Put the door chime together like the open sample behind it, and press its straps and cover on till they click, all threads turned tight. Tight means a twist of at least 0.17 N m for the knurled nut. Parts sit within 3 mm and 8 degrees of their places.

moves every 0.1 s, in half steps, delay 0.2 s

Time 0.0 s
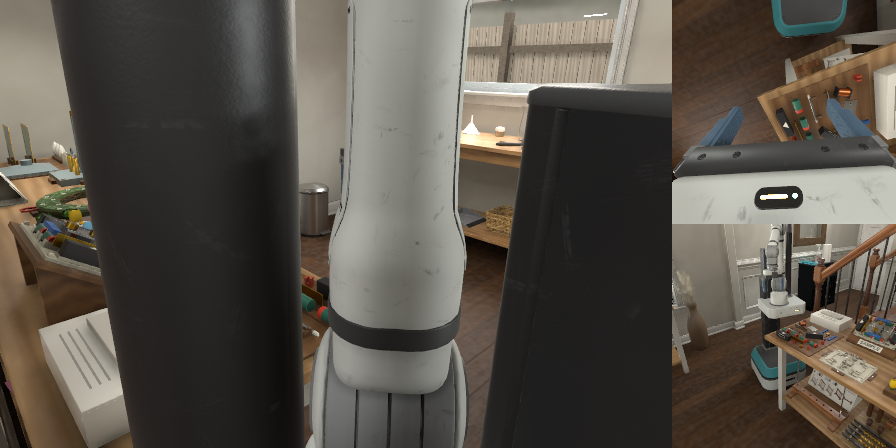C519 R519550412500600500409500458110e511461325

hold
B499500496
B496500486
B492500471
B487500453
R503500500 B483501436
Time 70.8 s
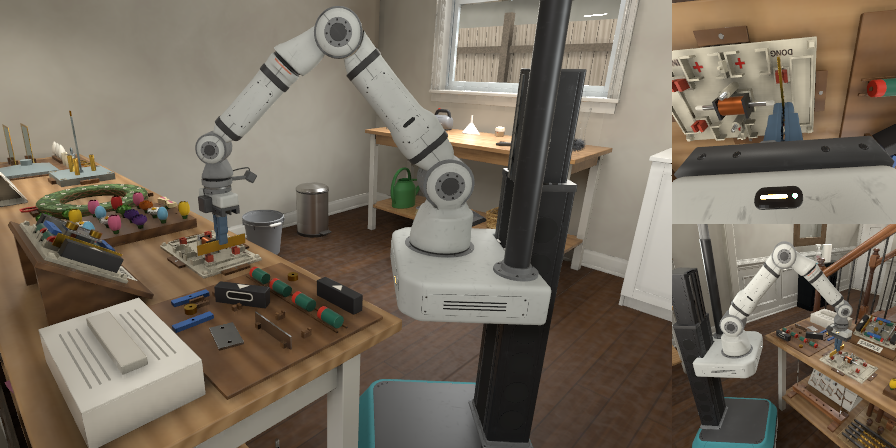C519 R431603509500600499567500426002e500483508

R503514500
R502518499
R500514500
hold
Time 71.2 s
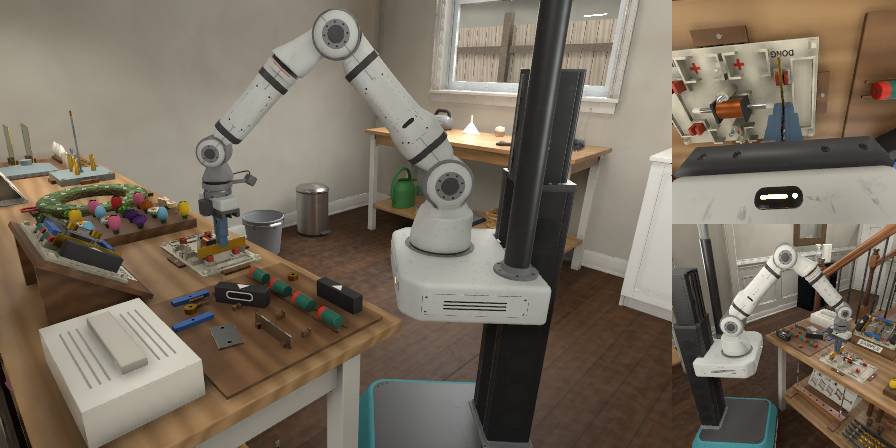C519 R431605509500600499567499426002e499484508

hold
hold
R500500500501500502511
hold
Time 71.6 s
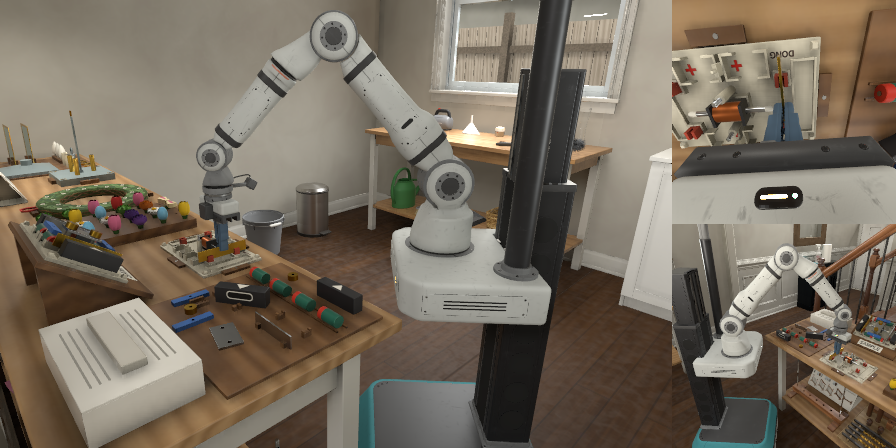C519 R431607509500600499567500426002e498484508

R500500500500500500500
hold
R500496500
R500484500
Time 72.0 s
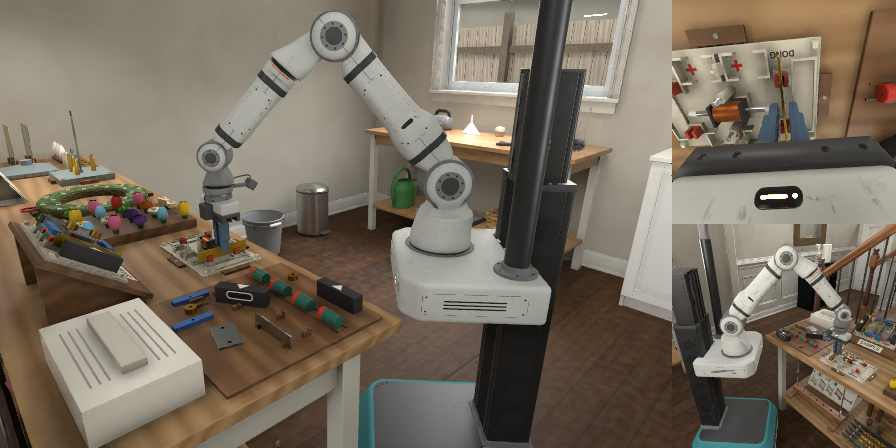C519 R431607509499600499567500426013e498484508

R502470496500498500500
R512468477500488500500
R525474452500476500500
R541486419500458500500
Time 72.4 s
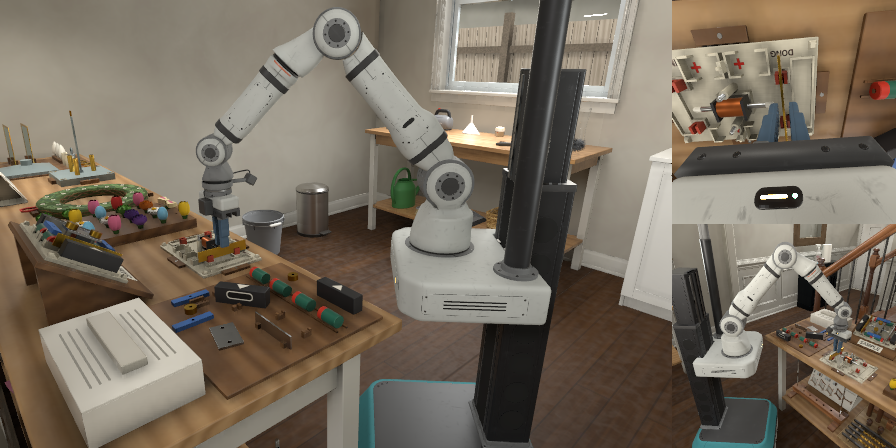C519 R431602507499600499570500428013e501482507

R554494395500444500500
R562500380502434499500
R564500373502432499500
R566498371500432500500
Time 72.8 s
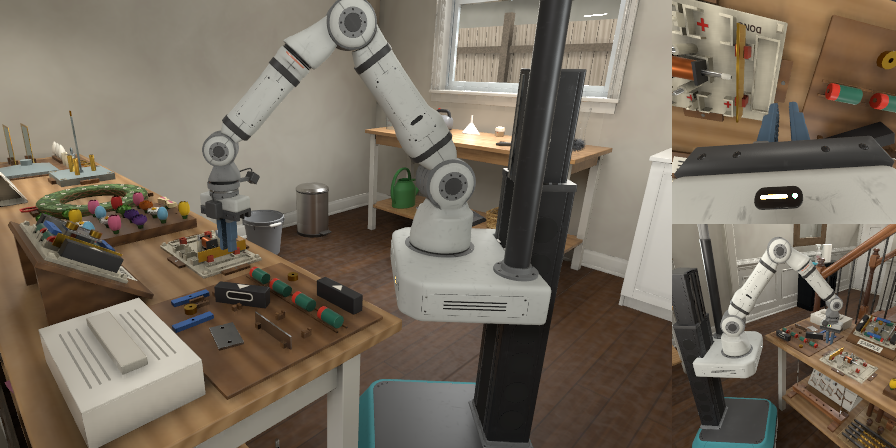C519 R442600487500600500591500459013e508478498

R567498370499430498500
R566500371499430498500
R566502371499430498500
R566502371497430500500
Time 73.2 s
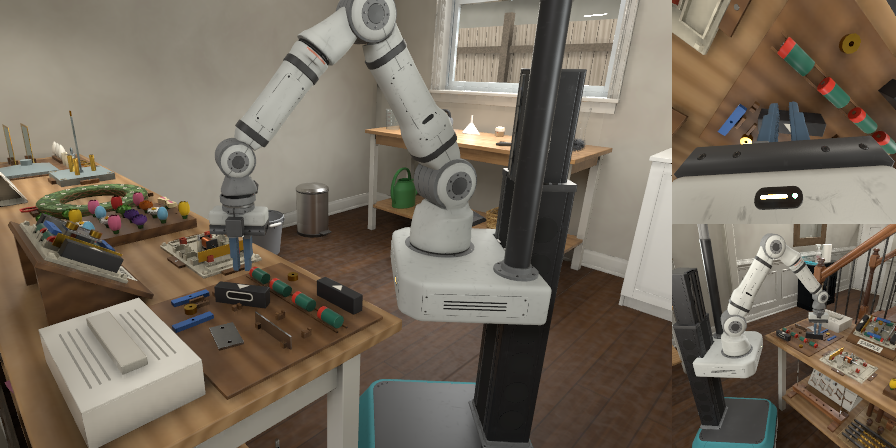C519 R455600460500600501600500508013e515476486

R564500373497432500500
R556500385500438500500
R548502403500448500500
R531512436499466498500
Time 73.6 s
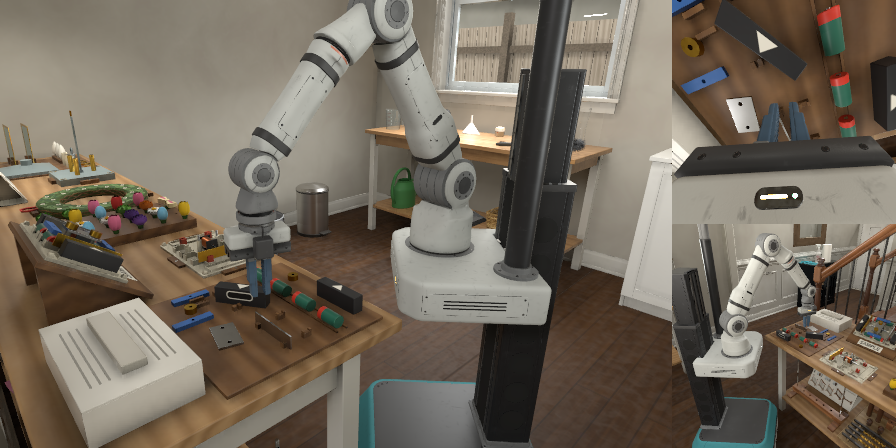C519 R468600435499600500585500553013e521476475

R515520466499482498500
R505518488
R502506496498498501500
hold
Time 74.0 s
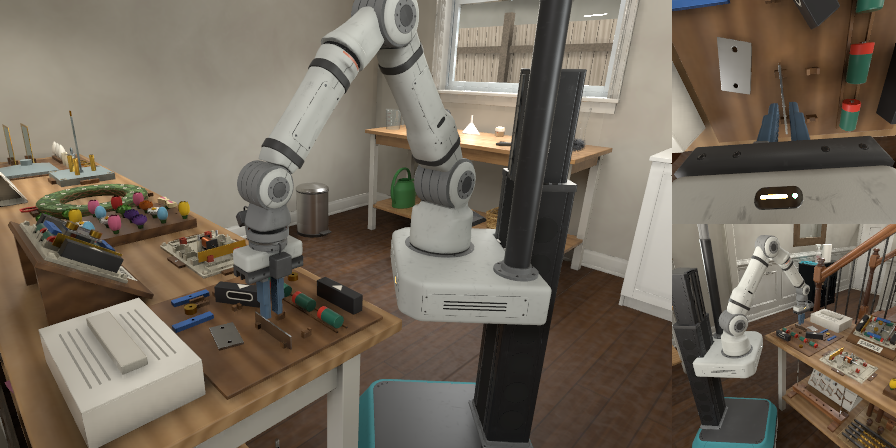C519 R472603426500600500574500567013e521479469

hold
hold
hold
R500506500499500498500
R500514500
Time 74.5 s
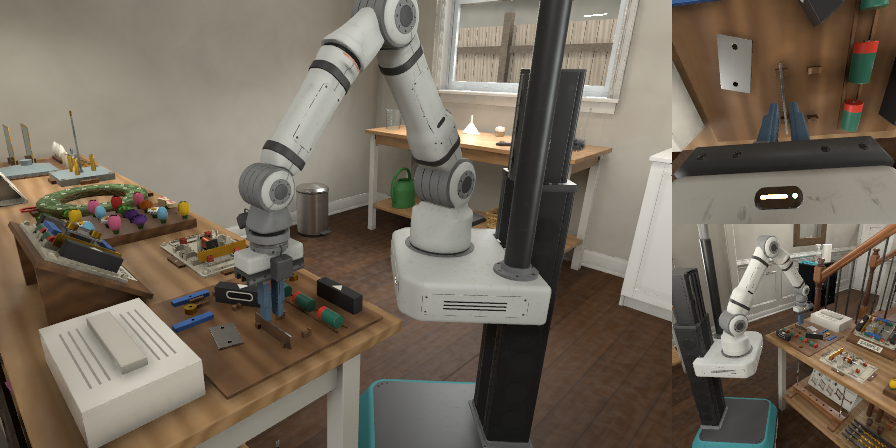C519 R473603426499600500574501567013e521478469

R500522500
R500526500
R500522500
R500516500500500500487
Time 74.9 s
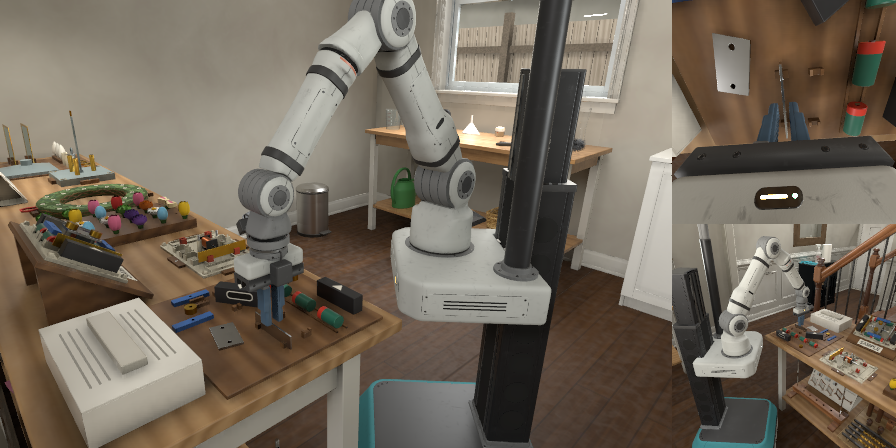C519 R472607426500600499574501567013e519480468

R500510500
hold
hold
hold
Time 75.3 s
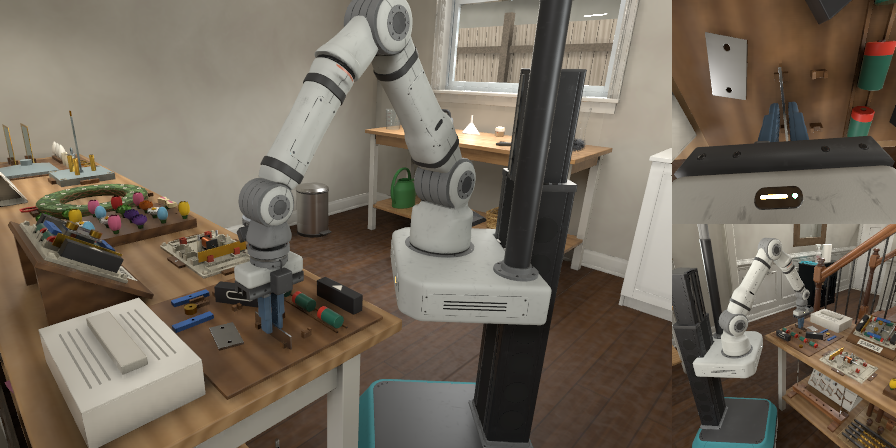C519 R472610426500600499574500567003e518481467

hold
R500496500
R500480500
R500460503
R492434515500506500500
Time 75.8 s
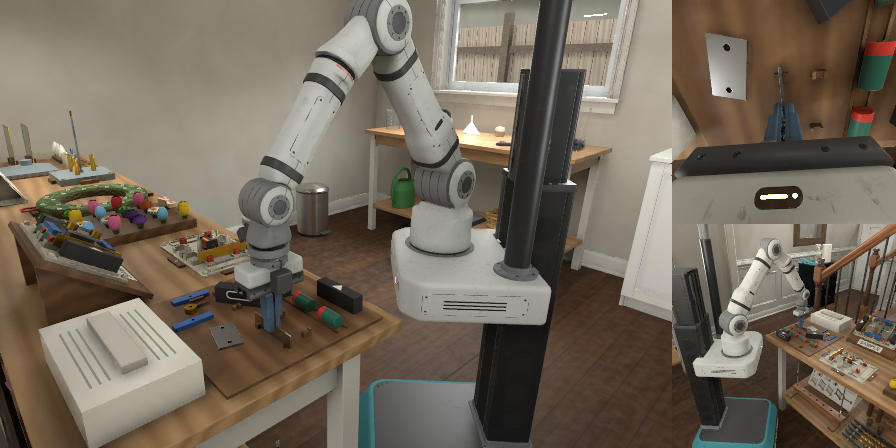C519 R472609426500600499574500567002e519481467

R481418533500514500500
R460432564500526500500
R442460595502538499500
R430484614502546499500
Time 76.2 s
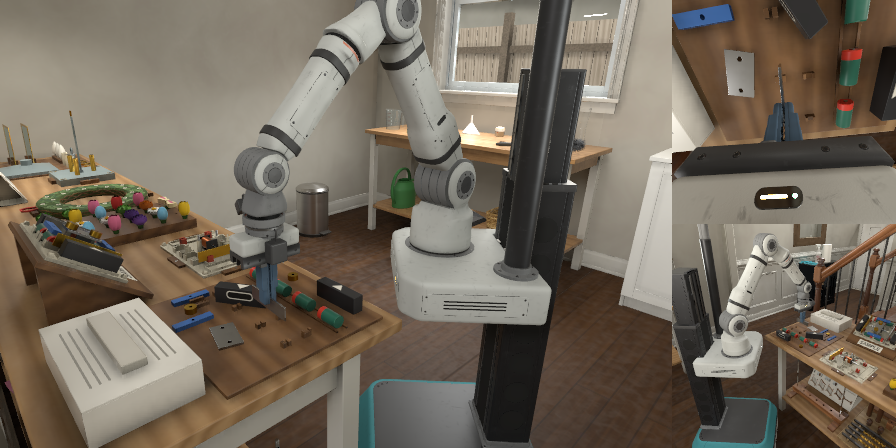C519 R468594433500600499580501559002e523475476

R428494621502550499500
R428500624503550500500
R425502624503550500500
R423500622501550502500
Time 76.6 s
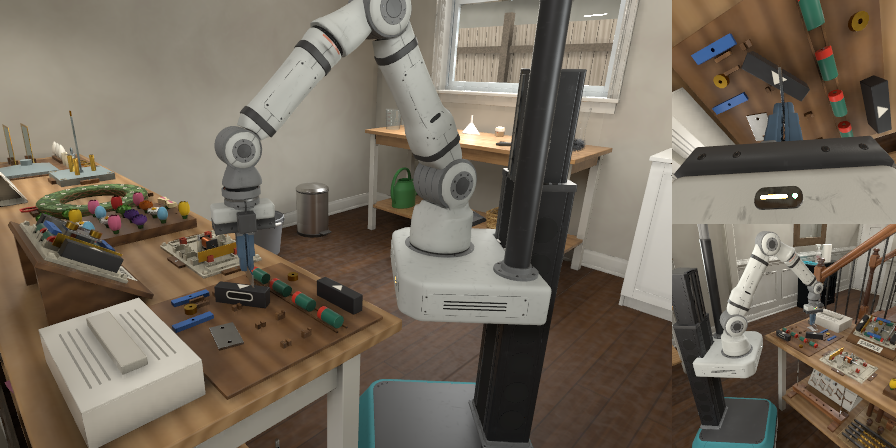C519 R452592460501600499597499524002e518474487

R425500624501550502500
R423500625501550502500
R423502625501550502500
R423502625501550502500
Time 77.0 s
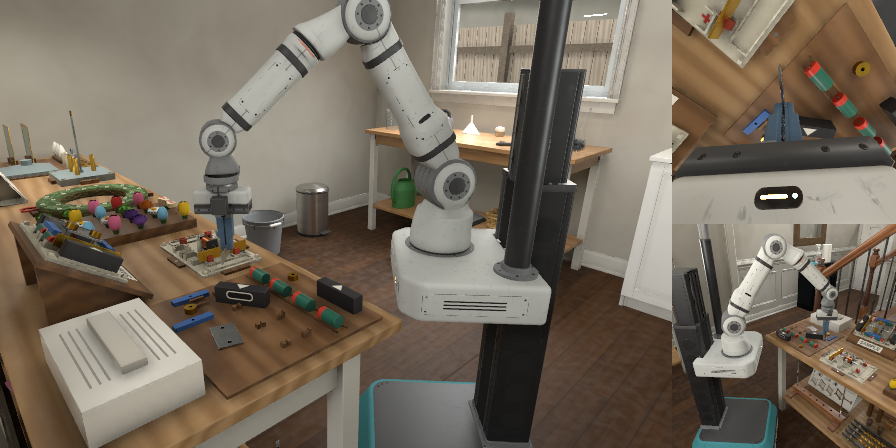C519 R436592486500600499599500488002e510477497

R425502624501550502500
R423500622501550502500
R423500622500550500500
R425502621500550500500
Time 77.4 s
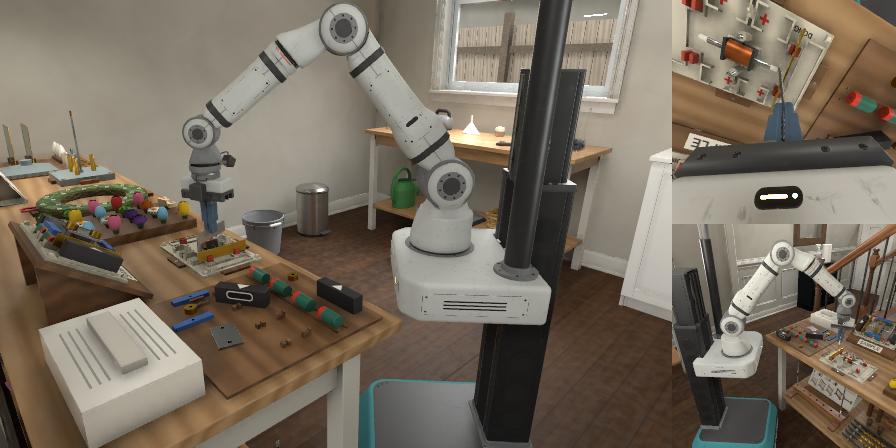C519 R423593508500600499591500458002e500483508

R428506615501548502500
R444522591501538502500
R460538564501526502500
R479544534501514502500
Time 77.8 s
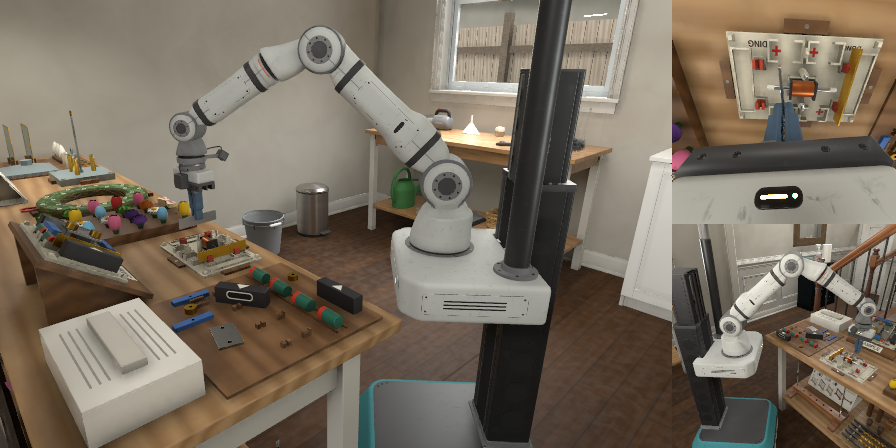C519 R408594531500600499572499431002e490493519

R492540515
R498524504
R500508500500500500500
hold
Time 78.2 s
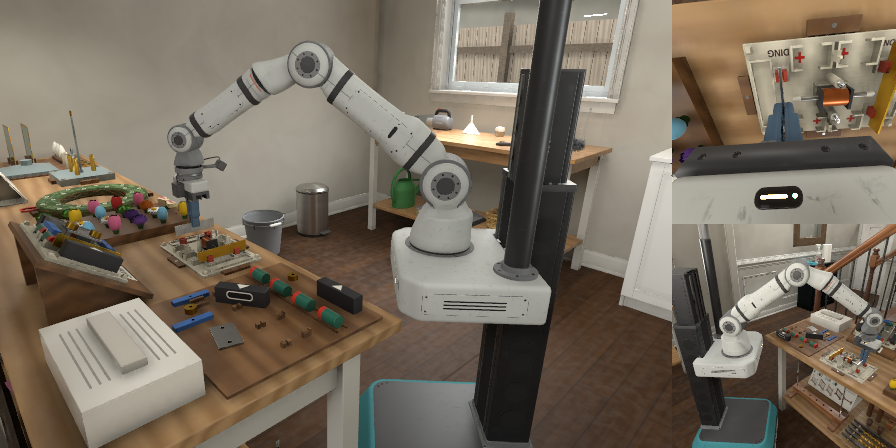C519 R405602536499600499567500426002e486499521

hold
hold
R500504500
R500508500
R500510500
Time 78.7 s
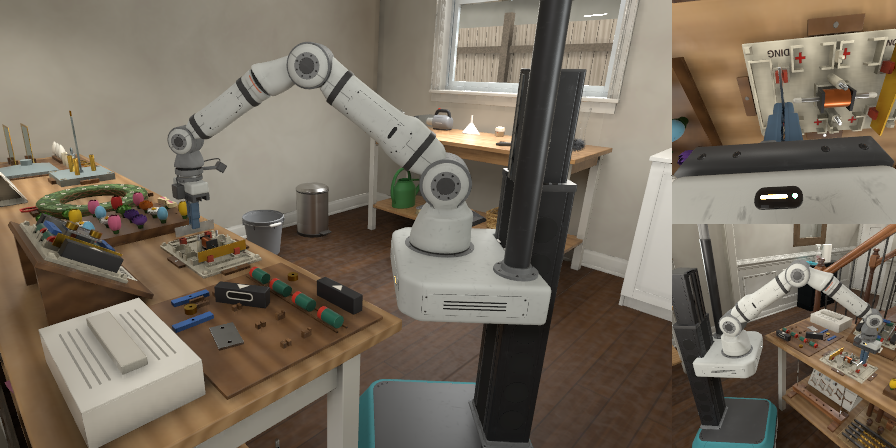C519 R405603536499600499567500426002e486499521

R500510500
R500514500
R500518500
R500514500
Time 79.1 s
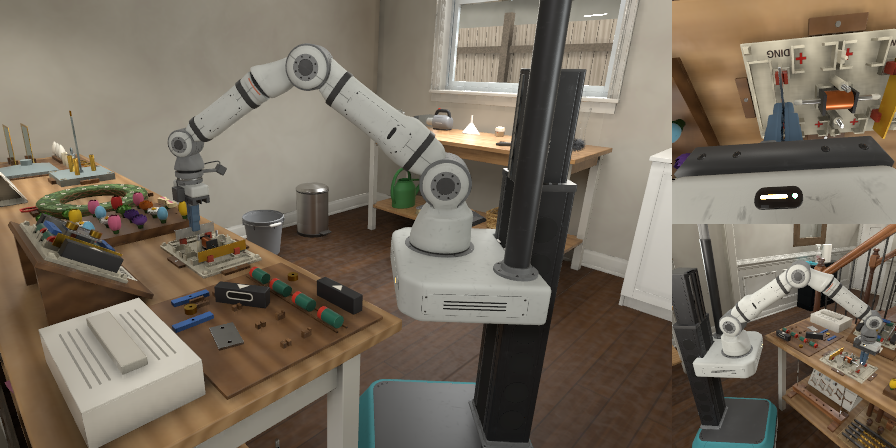C519 R405605536499600499567500426002e485500522

hold
hold
hold
R502498499500500500511
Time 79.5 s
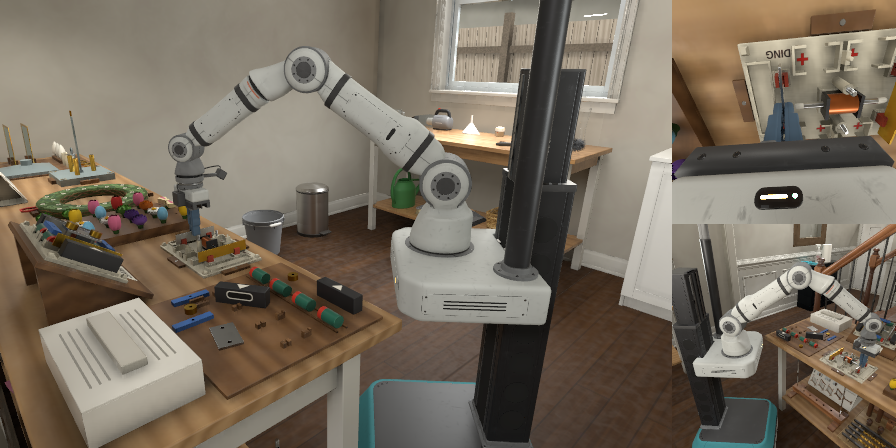C519 R405607536499600499567500426002e484501522

hold
hold
R501500502
R501492502
R500476500
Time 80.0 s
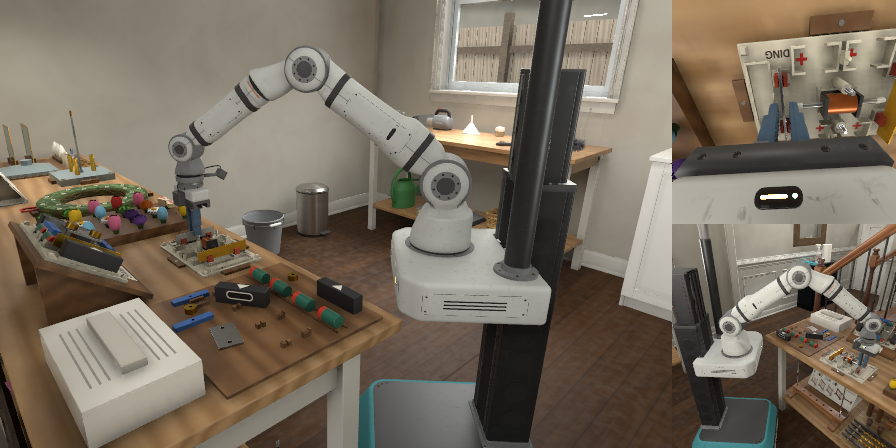C519 R406607536499600499567500426013e484501522

R505460490500504500500
R516450473500510500500
R535456443500520500522
R554476410500530500500
